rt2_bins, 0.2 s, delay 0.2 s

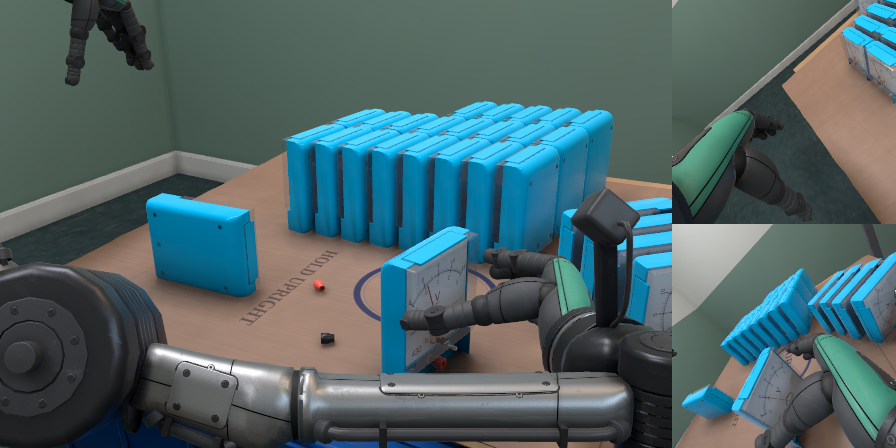R 470 -570 713, 12 96 -25, 99 -13 0, 96, tips 15 -19 119, 21 109 123, 4 113 122, -13 114 118, -28 111 98. L 596 -17 830, 0 0 -100, -100 0 0, 96, tips 15 12 123, 21 -106 124, 4 -106 125, -13 -107 122, -28 -104 102. Camera -17 -780 992, 76 52 -39, 55 -83 -3

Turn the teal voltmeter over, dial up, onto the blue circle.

0 129 138 125 128 128 128 0 128 128 128 128 128 128 128 128 128 128 128 128 128 128 128 128 128 128 128 128 128 0 128 128 128 128 128 128 128 128 128 128 128 128 128 128 128
